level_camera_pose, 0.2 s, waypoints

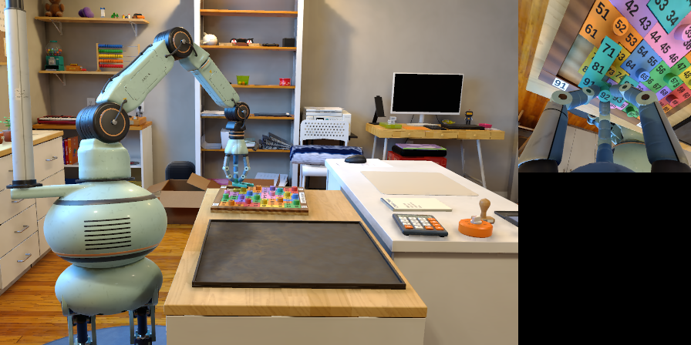R -80 403 1784, 0 100 -8, 9 -8 -99, 16, tips 0 -16 147, 15 9 147, -13 8 146. Base. Camera 1197, 0 21 98, 100 -2 0
R480601696500600492509492401016t500500500i500500500m500500500 B500500500

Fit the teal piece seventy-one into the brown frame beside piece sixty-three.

R475602703500600493499493400001t500505498i493495497m505499498
